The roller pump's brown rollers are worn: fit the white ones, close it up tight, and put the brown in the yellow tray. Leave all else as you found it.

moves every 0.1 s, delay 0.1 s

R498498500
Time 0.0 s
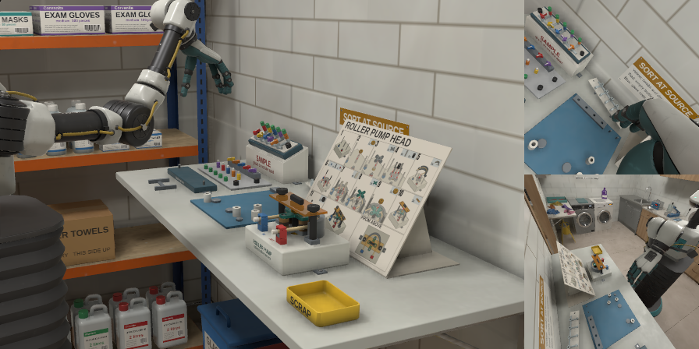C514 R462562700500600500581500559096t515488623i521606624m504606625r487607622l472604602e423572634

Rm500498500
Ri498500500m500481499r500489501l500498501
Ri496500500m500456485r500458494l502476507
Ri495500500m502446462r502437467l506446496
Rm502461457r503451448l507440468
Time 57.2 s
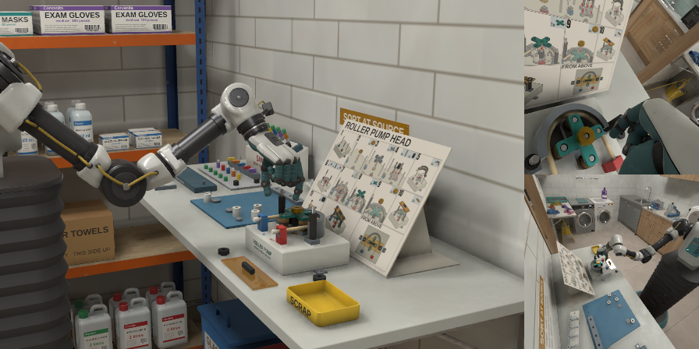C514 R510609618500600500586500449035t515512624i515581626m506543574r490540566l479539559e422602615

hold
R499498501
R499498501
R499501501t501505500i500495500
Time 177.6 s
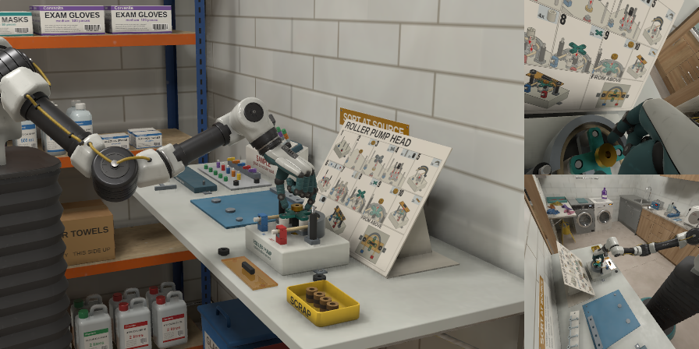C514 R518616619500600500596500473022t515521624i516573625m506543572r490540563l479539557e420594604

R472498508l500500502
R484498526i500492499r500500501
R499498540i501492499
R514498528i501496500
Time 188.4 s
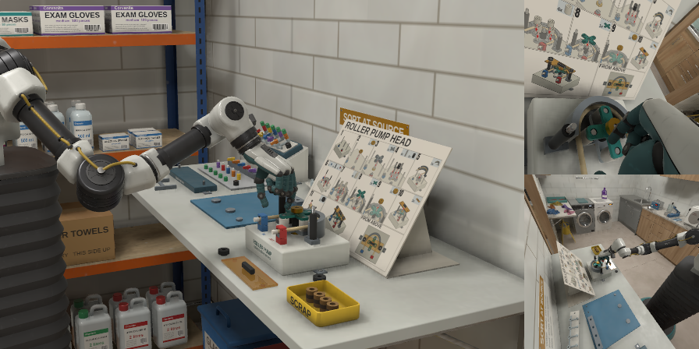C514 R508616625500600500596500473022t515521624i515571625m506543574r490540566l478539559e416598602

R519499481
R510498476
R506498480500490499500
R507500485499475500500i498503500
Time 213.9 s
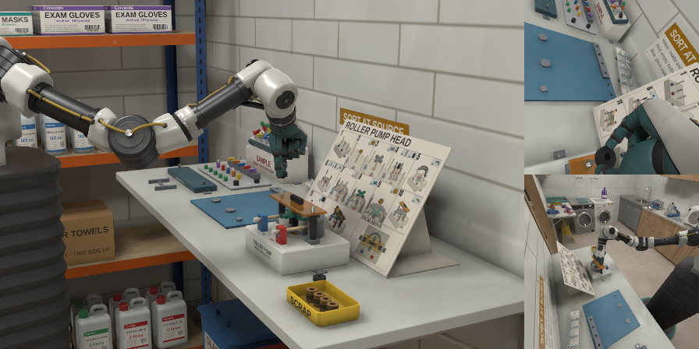C514 R511601637500600500527500596011t515528624i515563626m507545562r490543556l478542551e432577607

R499513500
R498513500
R498512500500502500500
R498506500500514500500
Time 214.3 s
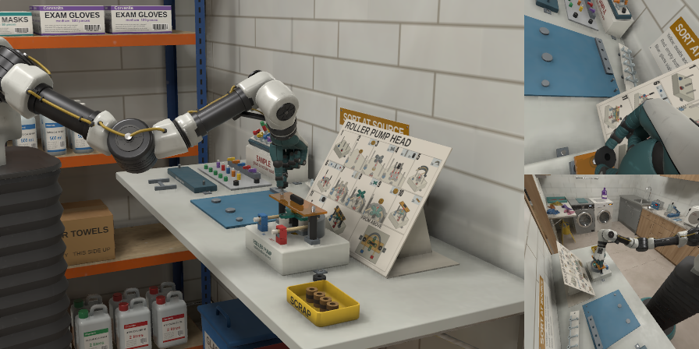C514 R511608637500600500527500596011t515528624i515563626m507545562r490543556l478542551e431580607

R498501500500526500500
R498499500500532500500
R499499500500533500500
R499499500500534500500
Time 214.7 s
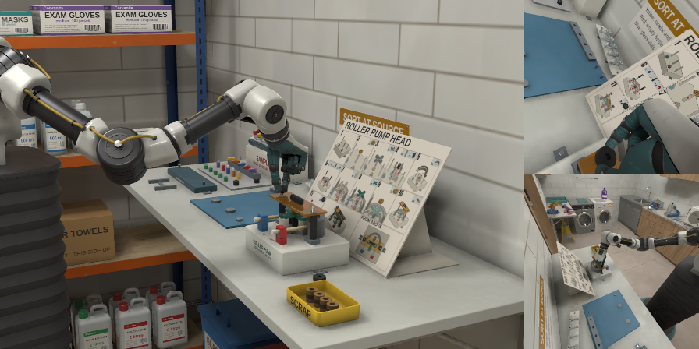C514 R511609638500600500554500584011t515528624i515563626m507545562r490543556l478542551e426584600

R499499500500534499500
R499499500500533499500
R499499500500531500500
R499499500500521500500
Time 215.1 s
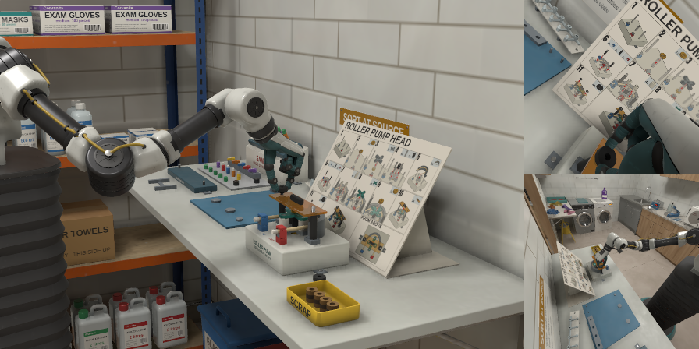C514 R511609637500600500587500550011t515529624i515563626m507545562r490543556l478542551e421589597

hold
hold
hold
Rt501509498i501491498
Rt499500500i500499500
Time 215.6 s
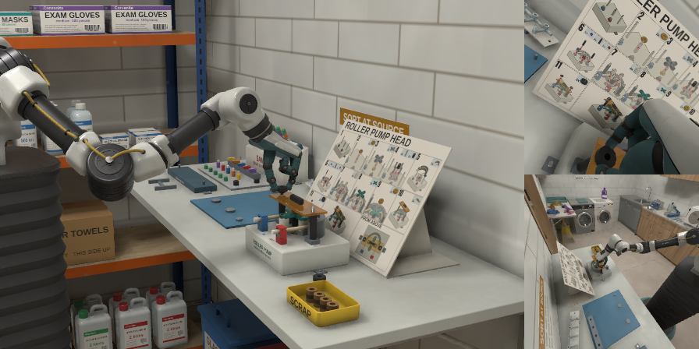C514 R511609637500600500594500533011t515528625i515563626m507545562r490543556l478542551e420592600

Rt500498500i500502500
Rt500496500i500504500
Rt500492499i500509499m500500502r500499502l500499501
Rt500494500m500497504r500496504l501497503
Rt500497500i500504500m500499509r500499505l500499504
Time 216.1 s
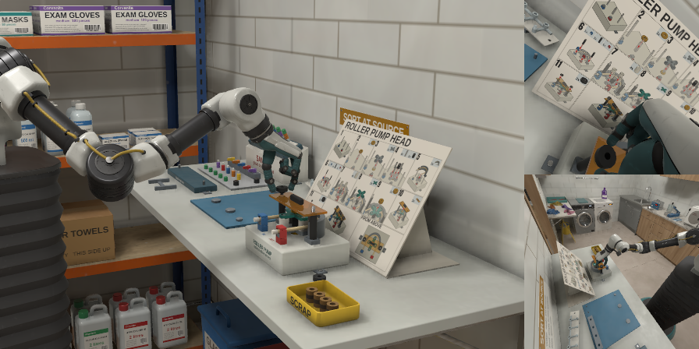C514 R511610637500600500594500533021t515522624i515570625m507544564r490542557l478541551e420592600

Rm500499507r500499503l500499503
R498497500500503500500t500501500m500501506r500501504l500501504
R497497500500507500500
R493497495499508500500r500501503
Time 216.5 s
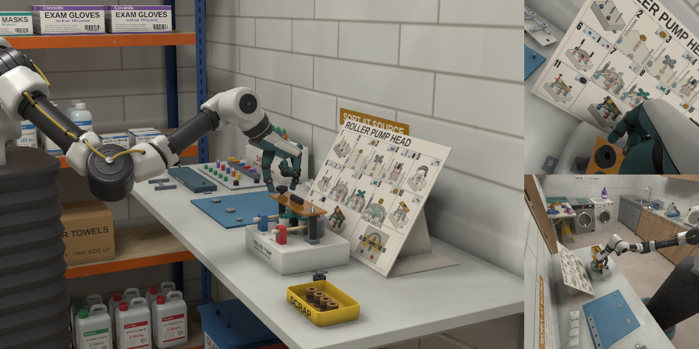C514 R511609637500600500595500530022t515521624i515573626m507543572r490541562l478540556e420592600

R486498484m499500501r500500502l500500501
R479498482500502500500
R473498490m500500501r500499501
R472498509i500494499r500499501l501499501
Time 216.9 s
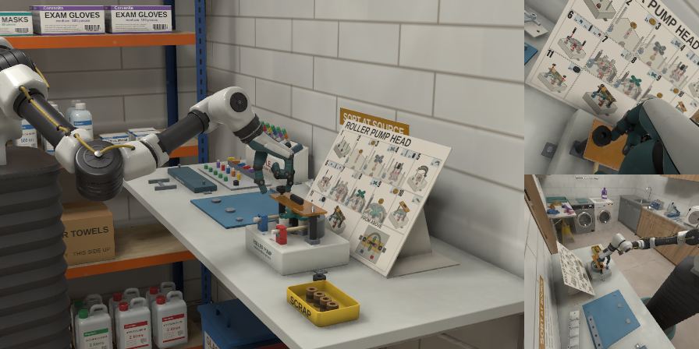C514 R506609632500600500597500524025t515521624i514578626m506543574r490541565l478540558e416588589

R476498530i501492499
R492499534i502494499
R515499518i501499500l500500501
R526500499i500501500
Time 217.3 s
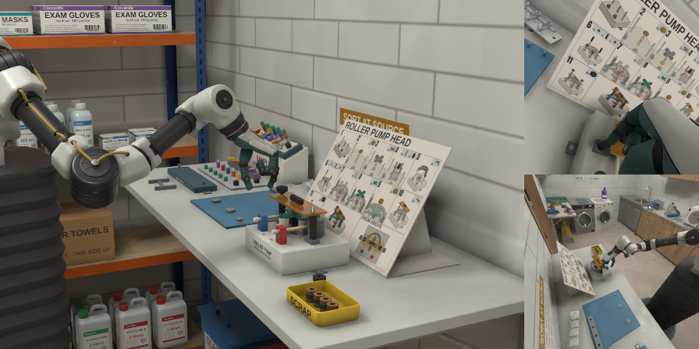C514 R500609640500600500597500524021t515521624i515570625m507543574r490540566l479539559e414593591

R522500487
R511499481
R501498476i498502501
R489499478i498497500
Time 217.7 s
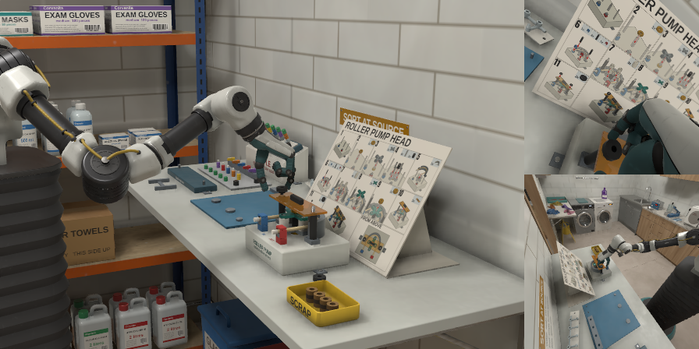C514 R508609636500600500597500525025t515521624i516578626m506543574r490540566l478539560e418592596

R477498489i499493500
R473498509i500491499
R477498531i501493499
R493499533
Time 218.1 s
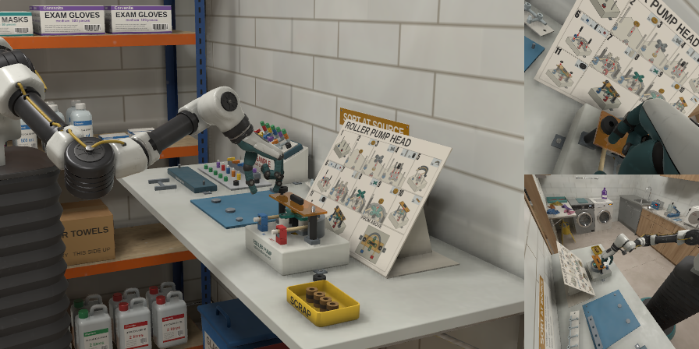C514 R500610634500600500597500524022t515521624i514571625m507543574r490540566l478539560e414585583

R514499517i501500500
R525500497i500502500
R522500487
R511499482
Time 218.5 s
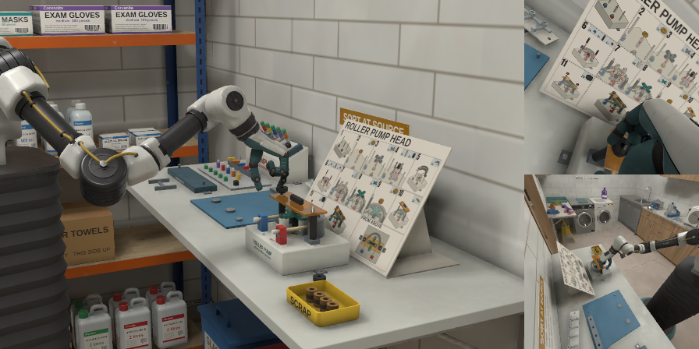C514 R505610640499600501597500525020t515521624i516569625m507543574r490540566l478539560e417594597

R501498475i498504501
R490498476i498499500
R478498488i499493500
R473498509i500491499
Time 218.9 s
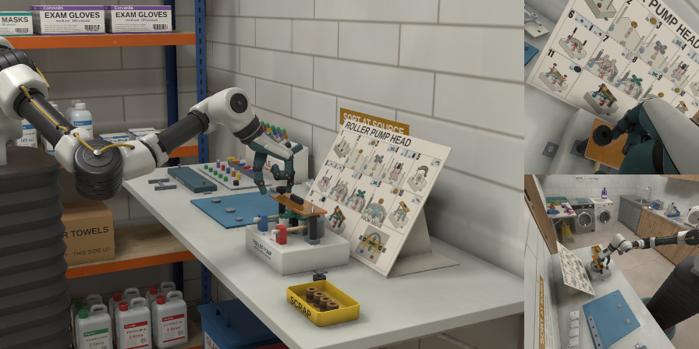C514 R506610631500600500597500524025t515521624i514579626m506543574r490540566l478539560e416588588

R476498531i501493499
R492499533
R515499518i501500500
R526500498i500502500
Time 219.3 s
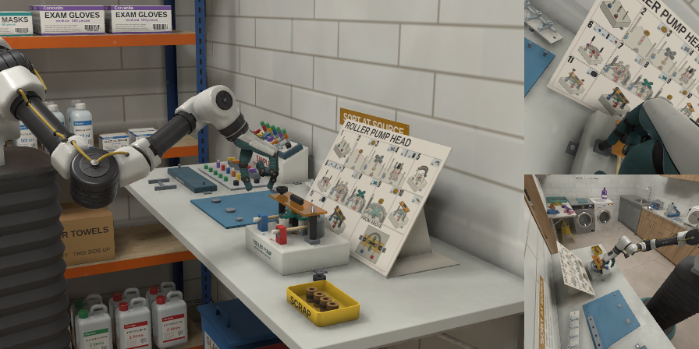C514 R499609641500600500597500524021t515521624i515570625m507543574r490540566l478539560e414593591

R522500487
R511499481
R501498475
R489498478i498497500
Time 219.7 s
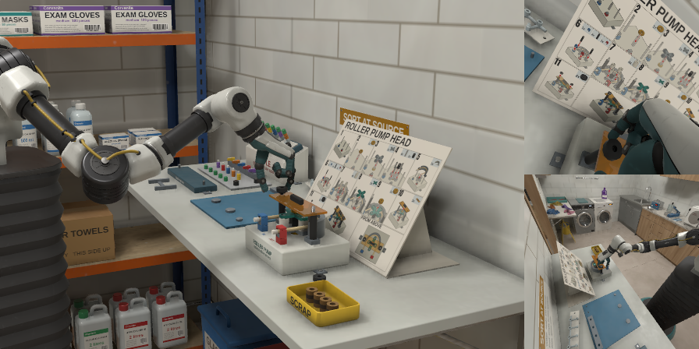C514 R508610636500600500597500525025t515521624i516578626m506543574r490540566l478539560e418592596

R478498489i499492500
R473498509i500491500
R476498531i501492500
R493498533
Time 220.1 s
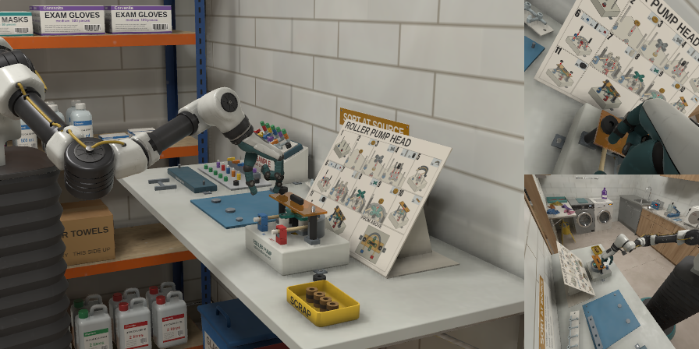C514 R500610634500600500597500524022t515521624i514571626m507543574r490540566l478539560e414585583

R515499517i501501500
R526500497
R522500487
R512498487i499502500
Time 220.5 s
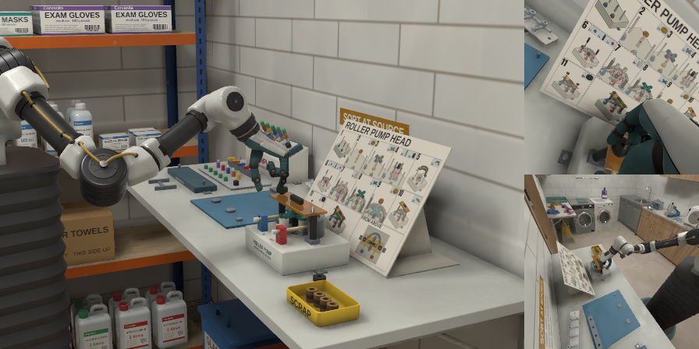C514 R506610640499600501597500524020t515521624i516569625m507543574r490540566l478539560e417594597

R504498489i498504500
hold
Ri499497499
Ri499495499
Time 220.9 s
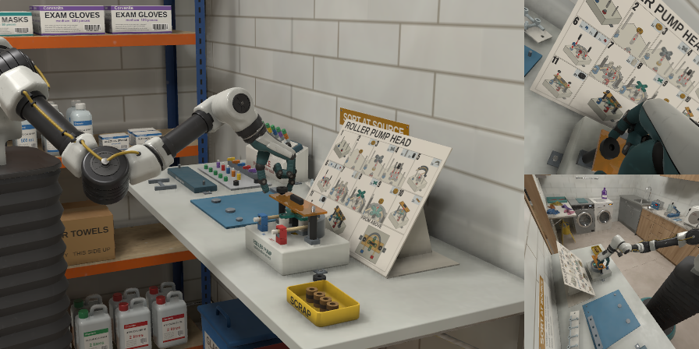C514 R508610637500600501597500525024t515521624i515577626m506543574r490540566l478539560e418593597

Ri499493499
R497497499
R495497491i500492499
R492497482i501491499
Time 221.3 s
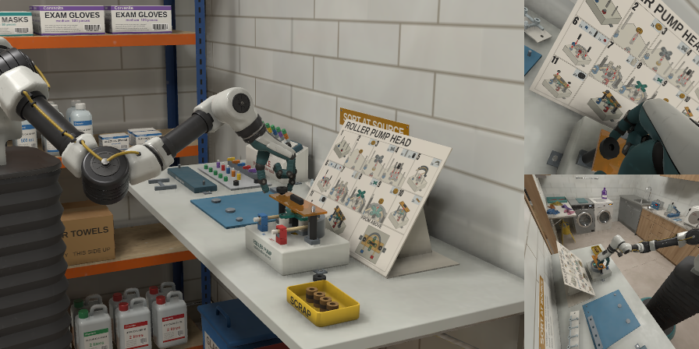C514 R508610637500600500597500524025t515521624i514577625m506543574r490540566l478539560e418593597

R484497484i501489499
R475497496i501488499
R473498518i501490499
R480498534i501496499
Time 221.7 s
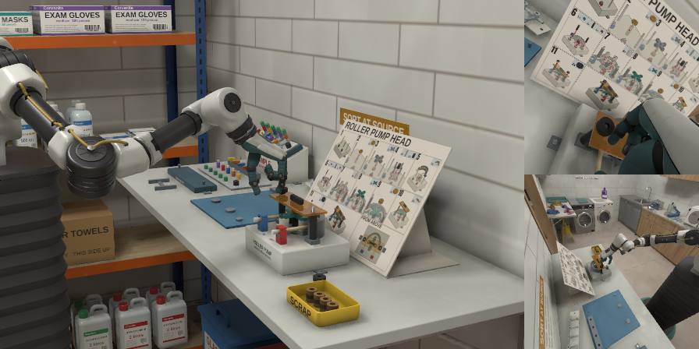C514 R502610632500600500597500524020t515521624i515568625m507543574r490540566l478539560e414585583

R502499527i500503501
R522500509i500505501
R526500492i500505501
R518499485
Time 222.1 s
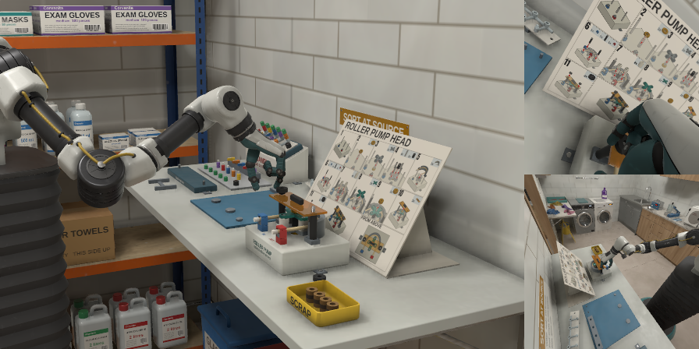C514 R504610640500600500597500524021t515521624i515570625m507543574r490540566l478539560e416594596

R506498479
R497498475
R485498481i498495499
R475498495i499491499
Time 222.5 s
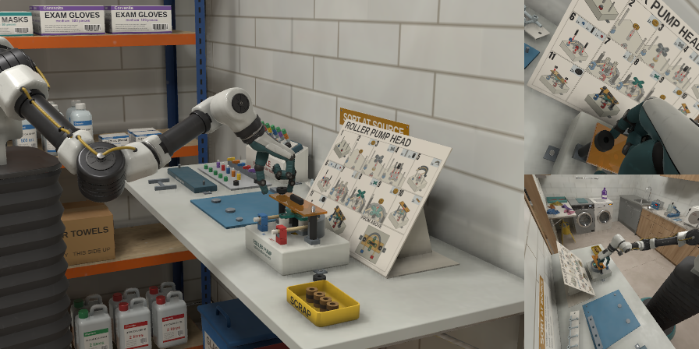C514 R507610633500600500597500524025t515521624i515579626m506543574r490540566l478539560e417590591

R473498518i500490499
R479498535i501491499
R500498530i501497499
R521499509i500501500
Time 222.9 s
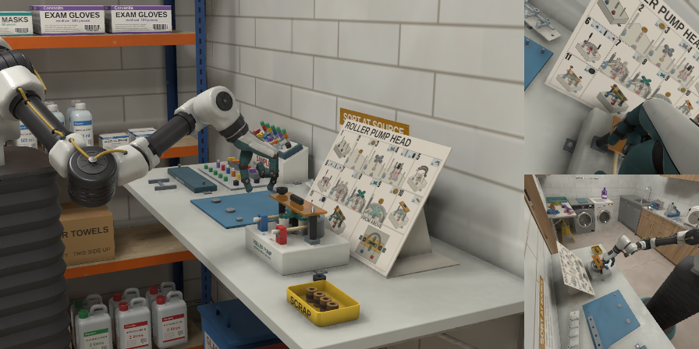C514 R498610640500600501597499524021t515521624i514570625m507543574r490540566l478539560e414591588

R526500492i500503501
R519500484
R507499478
R497498475
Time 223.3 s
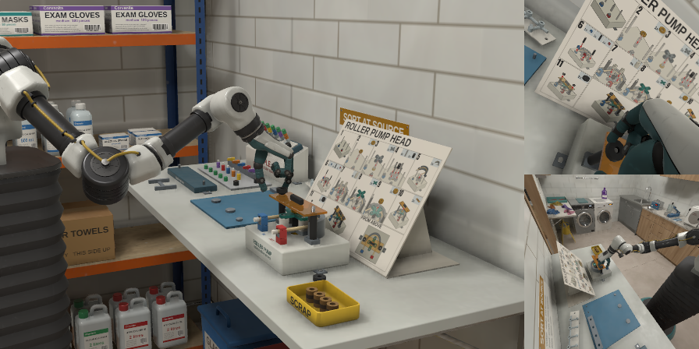C514 R508610638500600501597500525023t515521624i516575626m506543574r490540566l478539560e418593597

R484498482i499495499
R474498496i500492499
R473498518i501493499
R481498535i501493499
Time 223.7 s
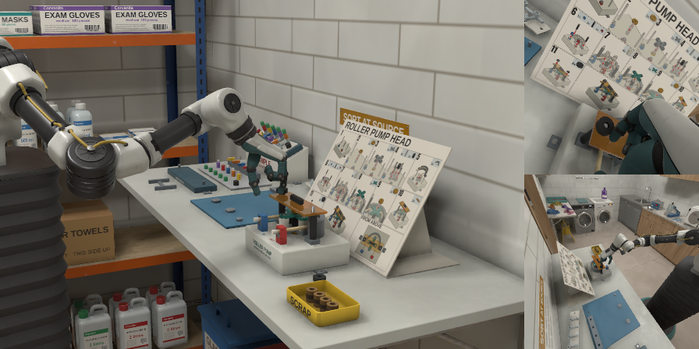C514 R502610632500600500597500524023t515521624i514574625m507543574r490540566l478539560e414585583

R501498529i500499500
R521499509i500501500
R526500491
R518499484i500501500
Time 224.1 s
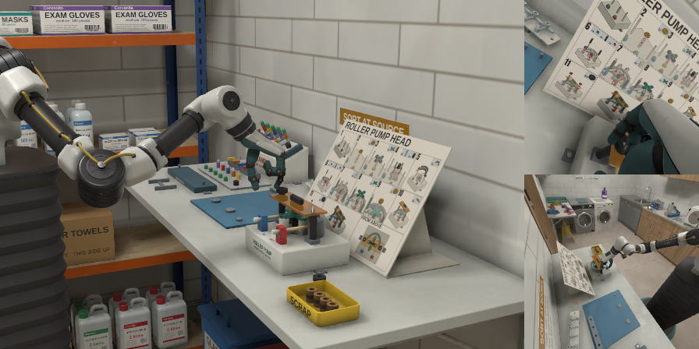C514 R504610640500600500597500524022t515521624i515571625m507543574r490540566l478539560e416594596

R506498479
R497498475i498501500
R485498481i498495500
R475498495i500491500
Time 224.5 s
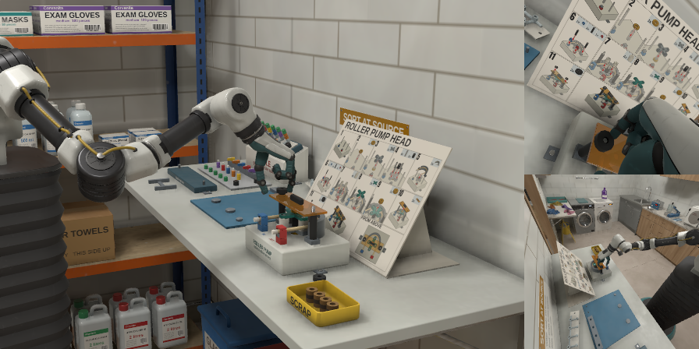C514 R507610633500600500597500524026t515521624i514579626m506543574r490540566l478539560e417590591

R473498518i501490500
R481498534i501493499
R501498528i500499500
R521499509i500502500
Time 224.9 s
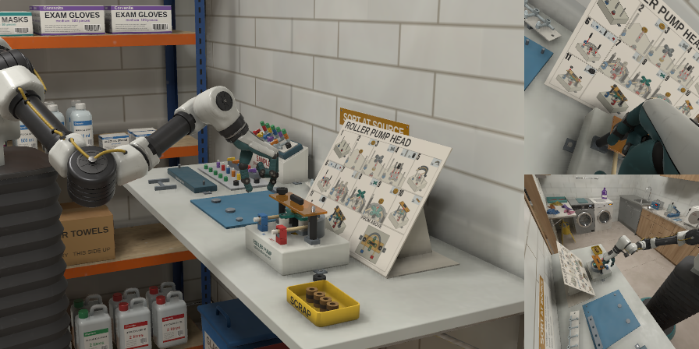C514 R498610640500600501597499524021t515521624i515570625m507543574r490540566l478539560e414591588

R526500492
R519500485
R508498487
R502498490i498501500
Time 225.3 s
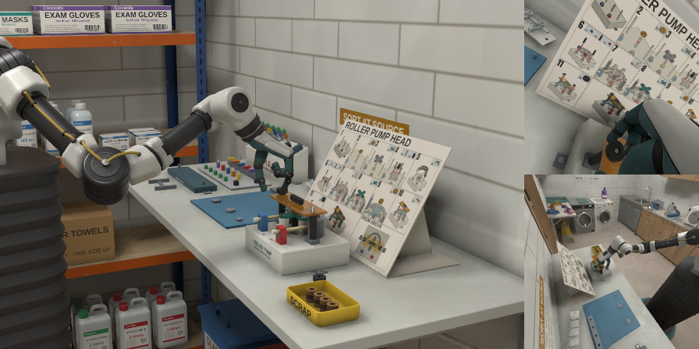C514 R508610638500600501597500525023t515521624i516574626m506543574r490540566l478539560e418593598

hold
Ri499495499
Ri500494499
Ri500493499
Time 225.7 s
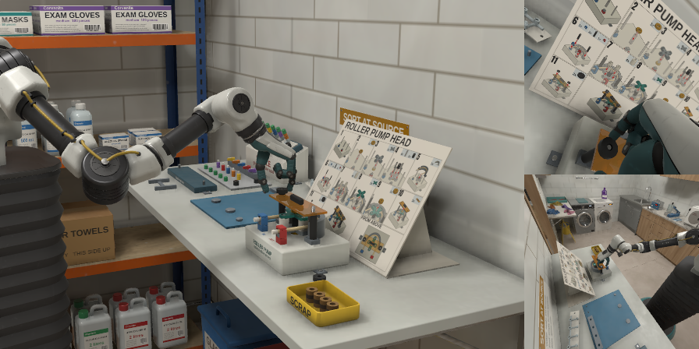C514 R508610636500600501597500524024t515521624i515577626m506543574r490540566l478539560e418593597

R496498497i500492499
R494498488i500491499
R490498483i501490499
R480498488i501488499
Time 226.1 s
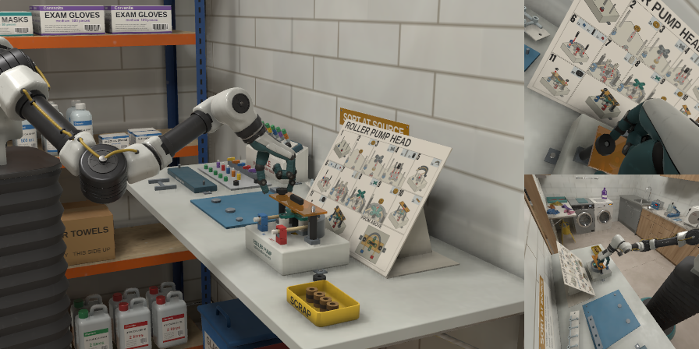C514 R508610634500600500597500524025t515521624i514578626m506543574r490540566l478539560e417591594

R474498502i502488498
R474498524i502490498
R486498533i500499500
R508499522i499505501
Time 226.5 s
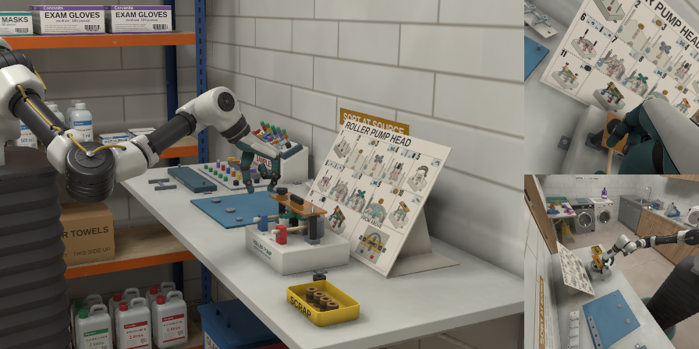C514 R499610637500600500597500524019t515521624i516566624m507543574r490540566l478539560e413588585

R524500503i499506501
R524500489i500504501
R517499486500495500500
R513499490499482499500i498504501
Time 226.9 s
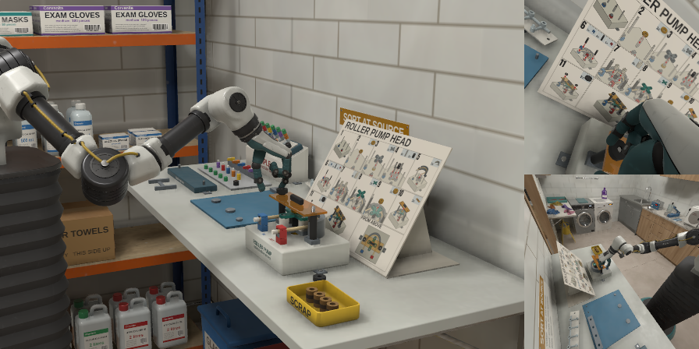C514 R507610640499600501597500526020t515521624i517569625m506543574r490540566l478539560e417594598

R511500495499474499500i498502500
R506500499500481499500
hold
hold
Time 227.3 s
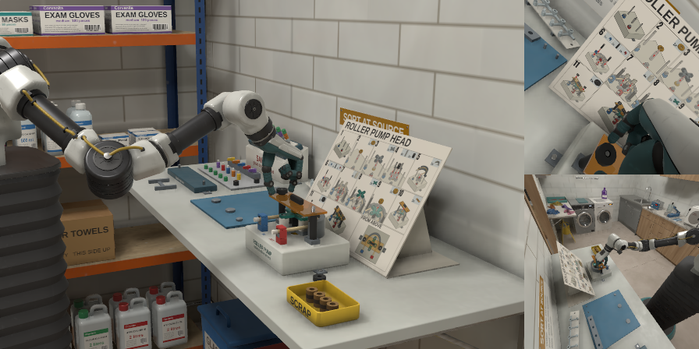C514 R511611637500600500587500550022t515521624i515573626m506543574r490540566l478539560e420589596

Ri500499500
hold
hold
R499499499
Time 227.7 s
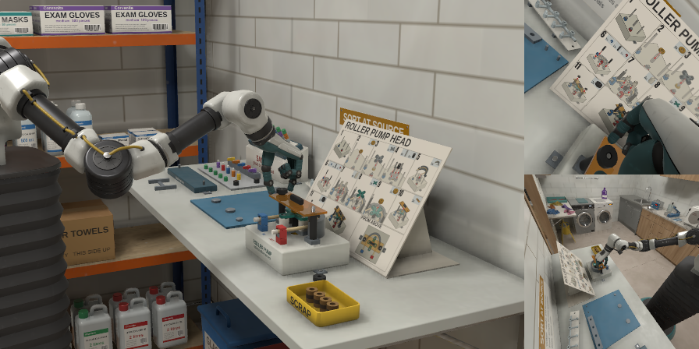C514 R511611638500600500586500550022t515521624i515572626m506543574r490540566l478539560e420589596

R499499499
hold
hold
Rt500503500i500497500
Rt500505500i500494500
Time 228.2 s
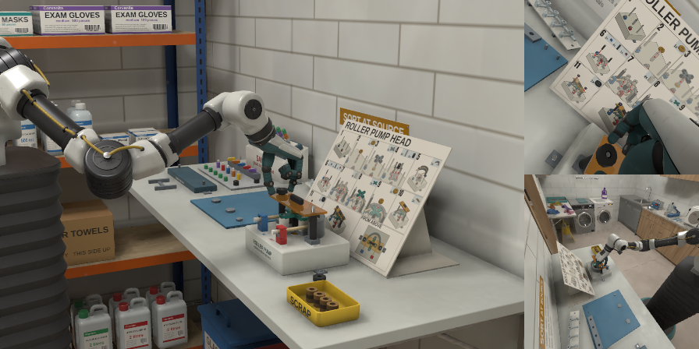C514 R511611637500600500586500550022t515521624i515572626m506543574r490540566l478539560e420589596

Rt500505500i500494500
Rt500505500i500494500
Rt500504500i500499500
Rt500504500
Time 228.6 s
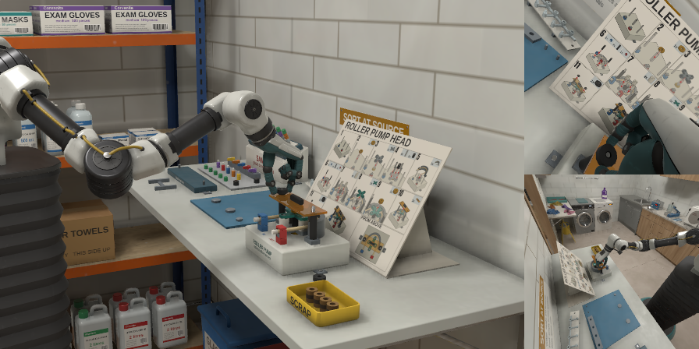C514 R511611637500600500586500550013t515528624i515567626m507543574r490540566l478539560e420589596

Rt500504500
Rt501508498i502487497m500500499l501500499
Rt502520493i504474491m500500497r500500497l501500498
Rt503531486i506464484l501500497
Rt503532485i506464483m500500497r500500497
R498498501500513500500t503533485i507465483m500500497r500500497l500500498
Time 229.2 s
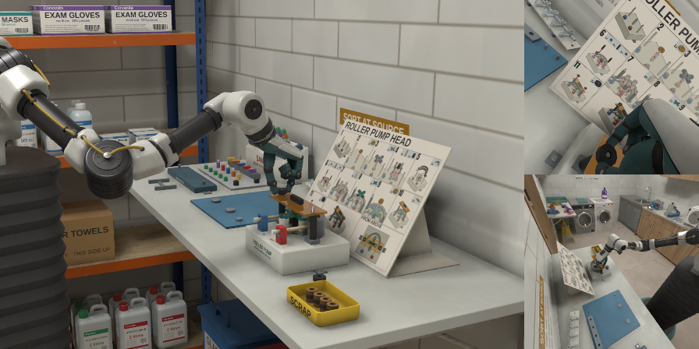C514 R511611637500600500586500550009t516531624i515565626m507543572r490540563l479540558e420589596

R498498501500531500500m500500497r500500497l500500498
R498498501500536500500m500500497r500500497l500500498
R499498500499530500500t506532486m500500497r500500497l500501498
R499498499499525500500
